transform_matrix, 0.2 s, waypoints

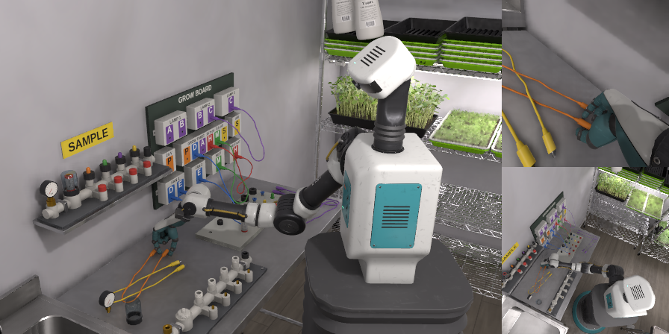R 575 -419 16, 4 17 -98, 96 -27 0, 12, tips 15 28 124, 15 65 125, 6 44 75, -10 40 66, -21 39 59. Base. Camera 272 1067 975, 1 -92 -40, -100 -1 0
matrix: 0.263 0.964 0.044 0.575 0.948 -0.267 0.173 -0.419 0.178 -0.004 -0.984 0.016; gripper: 0.012; thumb: 0.015 0.028 0.124; index: 0.015 0.065 0.125; middle: 0.006 0.044 0.075; ring: -0.010 0.040 0.066; little: -0.021 0.039 0.059
base: 0.000 0.000 0.000

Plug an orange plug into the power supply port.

matrix: 0.264 0.964 0.045 0.574 0.948 -0.267 0.171 -0.419 0.177 -0.002 -0.984 0.012; index: 0.015 0.066 0.125; little: -0.021 0.040 0.059
